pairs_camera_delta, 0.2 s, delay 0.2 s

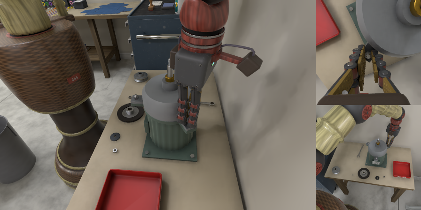R 74 26 399, 3 70 72, 49 -64 60, 12. Camera 1191, -6 -75 -66

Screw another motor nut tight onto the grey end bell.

position x=+1 y=+3 z=-1 rotation rx=-0.2 ry=-0.9 rz=-0.7 grip=+15
